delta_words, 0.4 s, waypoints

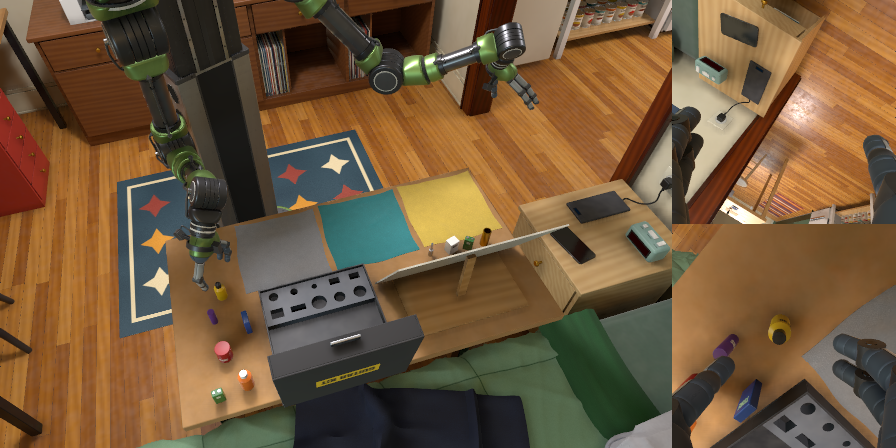R -356 1077 733, -1 100 0, 35 0 94, 80, tips 0 -50 146, 12 47 147, -12 47 147. L 505 974 1276, 48 88 -4, -54 33 77, 126, tips 0 75 145, 12 -74 147, -12 -74 147. Base. Camera 1198, -3 77 63, 100 4 0

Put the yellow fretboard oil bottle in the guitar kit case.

R left 2 down 17 near 2 cw 4 close 12t500507500i500493500m500493500 L right 0 tipaway 0
